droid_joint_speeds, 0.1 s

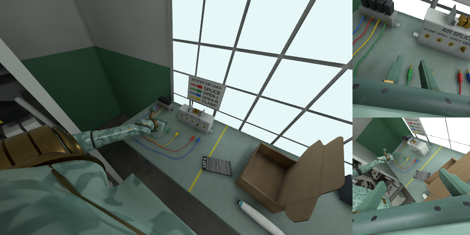R joints 50 71 -18 107 -81 90 -41, 432 -281 469, 27 83 -49, 81 -48 -35, 110. L joints -5 55 -15 108 14 -45 -110, 480 427 107, 82 13 -55, 15 -99 -1, 33. Torso joints 416. Base. Head 37 43. Camera 108 50 638, 58 44 -69, 60 -80 0

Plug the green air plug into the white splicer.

[0.01, -0.01, -0.01, -0.01, -0.01, 0.01, 0.00, 0.00, 0.19, -0.09, -0.27, -0.26, -0.02, 0.12, -0.15, 0.72, 0.000, 0.000, 0.000, 0.00, 0.00, 0.00]
